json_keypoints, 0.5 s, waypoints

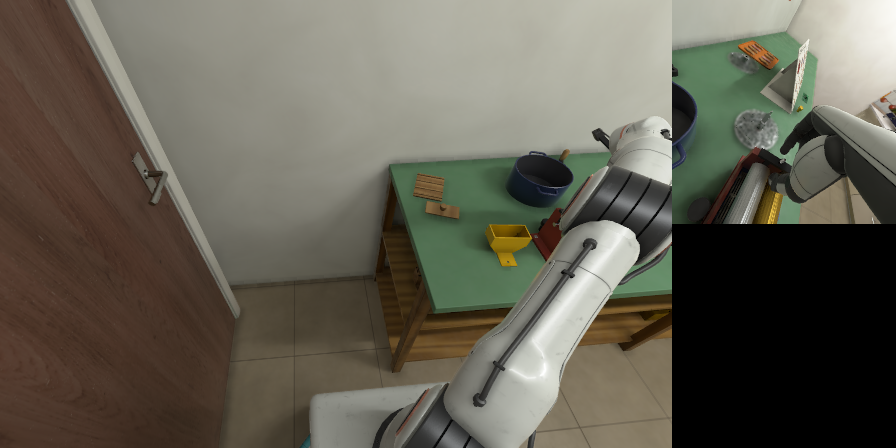R 543 -662 138, 1 -1 -100, -3 -100 1, 23, tips 21 36 177, 22 97 178, 9 62 100, -14 58 90, -31 57 80. Base. Head -5 48. Camera 20 147 767, 67 -6 -74, -9 -100 0
{"arm": {"points": [542.0, -661.6, 258.4, 543.2, -640.8, 138.2, 542.0, -683.8, 138.5], "thumb": [21.4, 35.5, 176.9], "index": [21.9, 97.3, 177.9], "middle": [8.7, 62.3, 99.9], "ring": [-14.1, 58.0, 90.0], "little": [-31.4, 56.8, 80.4]}, "base": [0.0, 0.0, 0.000], "head": [-0.087, 0.838]}

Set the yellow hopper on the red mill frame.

{"arm": {"points": [542.1, -656.5, 293.1, 542.9, -631.1, 173.0, 543.5, -683.0, 173.2], "thumb": [21.4, 27.5, 176.9], "index": [21.8, 105.4, 177.9], "middle": [8.8, 62.4, 104.2], "ring": [-14.0, 57.0, 94.3], "little": [-30.2, 56.8, 83.0]}, "base": [0.0, 0.1, 0.000]}
